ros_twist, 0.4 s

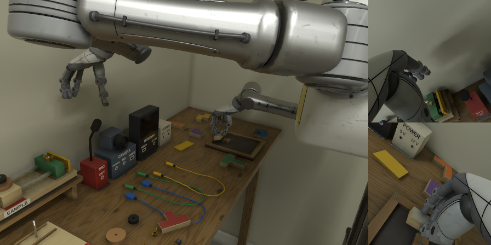R 454 -486 48, 0 0 -100, 100 -7 0, 12, tips 16 35 133, 26 67 136, 6 58 132, -11 47 60. L 679 80 330, 0 0 -100, -100 0 0, 104, tips 9 10 133, 25 -112 135, 6 -113 135, -11 -113 131. Base. Camera 107 721 621, 37 -84 -40, -91 -42 6

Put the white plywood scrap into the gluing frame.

right_twist: {linear: {x: -0.024, y: 0.006, z: -0.004}, angular: {x: -0.32, y: -0.90, z: -0.33}}
right_gripper: {position: 0.000}
right_thumb: {thumb_x: -0.003, thumb_y: -0.004, thumb_z: 0.002}
right_index: {index_x: 0.000, index_y: 0.000, index_z: 0.000}
right_middle: {middle_x: 0.000, middle_y: -0.006, middle_z: -0.003}
right_ring: {ring_x: 0.000, ring_y: 0.000, ring_z: 0.000}
left_twist: {linear: {x: -0.002, y: 0.001, z: 0.001}, angular: {x: 0.00, y: 0.00, z: 0.00}}
left_gripper: {position: 0.104}
left_thumb: {thumb_x: 0.000, thumb_y: 0.000, thumb_z: 0.000}
left_index: {index_x: 0.000, index_y: 0.000, index_z: 0.000}
left_middle: {middle_x: 0.000, middle_y: 0.000, middle_z: 0.000}
left_ring: {ring_x: 0.000, ring_y: 0.000, ring_z: 0.000}
cmd_vel: {linear: {x: 0.000, y: 0.000}, angular: {z: 0.000}}
